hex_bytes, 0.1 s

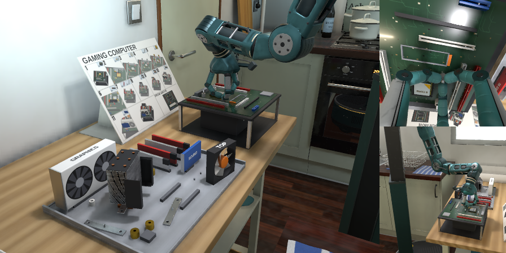R 113 373 1066, 0 100 0, -79 0 -61, 7, tips 0 -12 136, 11 6 136, -10 6 136. Base. Camera 488, 0 41 91, 100 0 0

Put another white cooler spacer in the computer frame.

800800800800800800EFA8007F28068138078017ED806801800800800
